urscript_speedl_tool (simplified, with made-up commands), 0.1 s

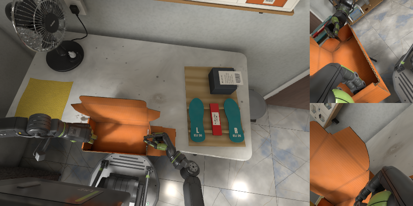R -30 747 106, -99 10 12, 13 5 99, 0, tips 15 43 124, 16 54 126, 6 44 69, -10 41 61, -21 40 55. L -297 767 107, -4 100 0, -100 -4 7, 11, tips 16 -35 123, 23 -60 125, 6 -60 124, -10 -41 63, -21 -39 57. Base. Camera 809, 1 94 35, 100 -1 0

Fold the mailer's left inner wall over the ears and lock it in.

right: speedl(in_tool([0.000, 0.000, 0.000, 0.00, 0.00, 0.00]), a=5)
right: rq_move(255)
right: set_thumb([0.000, 0.000, 0.000])
right: set_index([0.000, 0.000, 0.000])
right: set_middle([0.000, 0.000, 0.000])
right: set_ring([0.000, 0.000, 0.000])
right: set_little([0.000, 0.000, 0.000])
left: speedl(in_tool([0.006, 0.005, 0.004, 0.00, 0.00, 0.00]), a=5)
left: rq_move(255)
left: set_thumb([0.000, 0.000, 0.000])
left: set_index([-0.002, 0.016, -0.008])
left: set_middle([0.001, 0.017, -0.003])
left: set_ring([0.000, -0.001, -0.016])
left: set_little([0.000, 0.000, 0.000])
set_base([0.000, 0.000, 0.00])
